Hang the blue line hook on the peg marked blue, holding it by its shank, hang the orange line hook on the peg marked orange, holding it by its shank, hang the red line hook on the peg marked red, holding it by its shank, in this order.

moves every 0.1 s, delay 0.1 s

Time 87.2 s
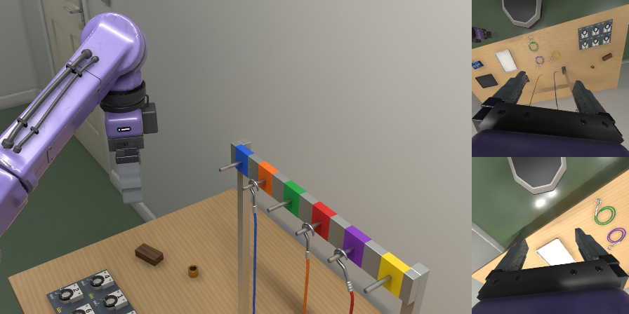C532 R473726328500600500483500599094e479634253 L463618427500600500483500599094e423602364

hold
B495500500
B484500500
B469500500
B456500501
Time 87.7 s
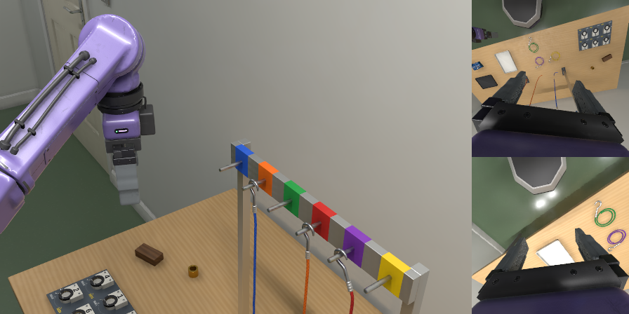C532 R468727327499600500483500599094e473634251 L459618426499600500483500599094e416602363

B446500501
B442500501
B443500501
B450500501
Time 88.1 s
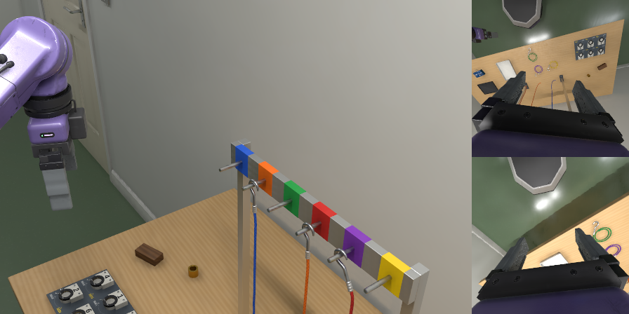C532 R446726323500600500483500598094e455634248 L434617422500600500483500598094e399602360

B461500500
B475500500
B489500500
hold
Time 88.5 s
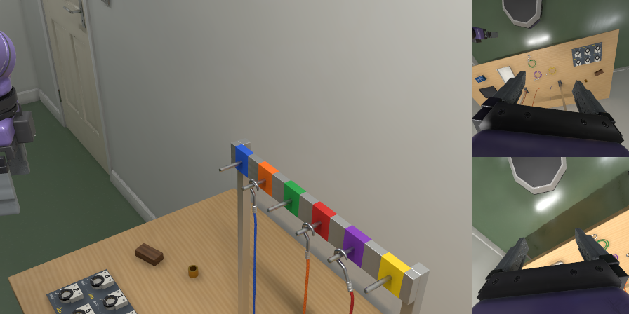C532 R431726321501600500482500598094e438634246 L419617419501600500482500598094e382602357

hold
hold
hold
hold
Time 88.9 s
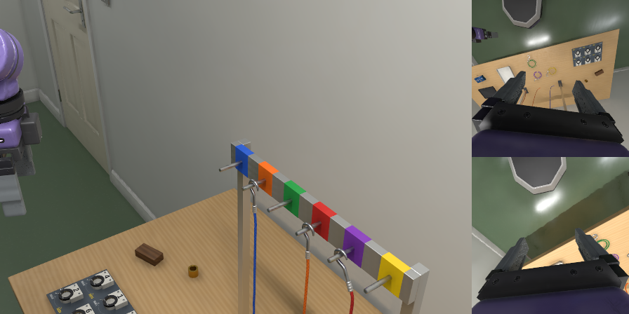C532 R432726321500600500482500598094e438634246 L421618420500600500483500598094e381602357

hold
hold
hold
hold
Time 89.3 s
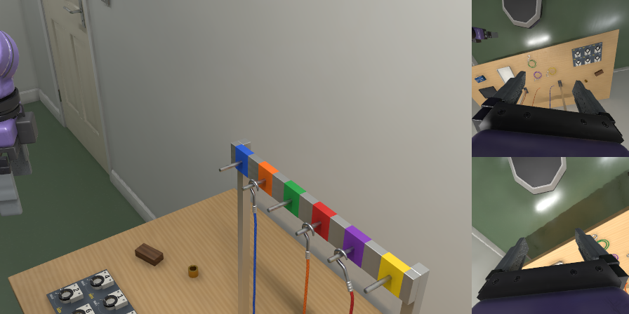C532 R432726321500600500482500598094e438634246 L421618420500600500482500598094e381602357

hold
hold
hold
L503502500500498499500
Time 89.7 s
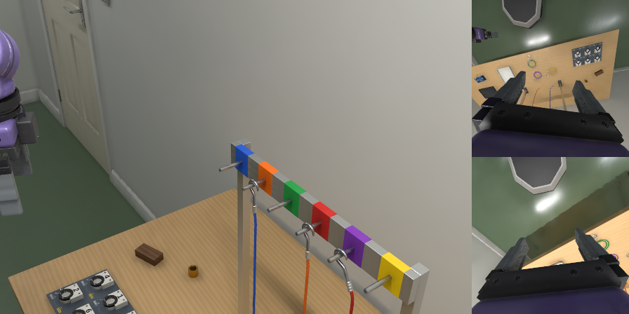C532 R432726321500600500482500598094e438634246 L421618420500600500482500598094e381602357

L506504501499494498500
L510508502498489496500e500500503
L514511504497485495500e499500505
L518515505496480493500e498499505
